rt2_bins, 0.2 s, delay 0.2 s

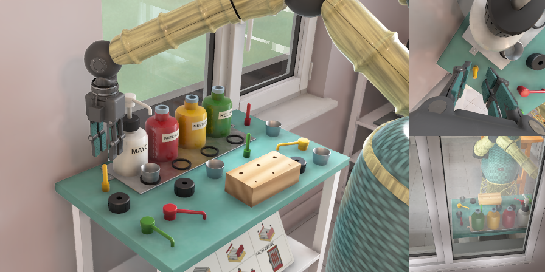R 763 259 116, 0 0 -100, -83 -56 0, 34. Camera -298 719 751, 72 -51 -46, -56 -83 5

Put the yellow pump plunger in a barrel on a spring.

0 128 128 113 128 128 128 198
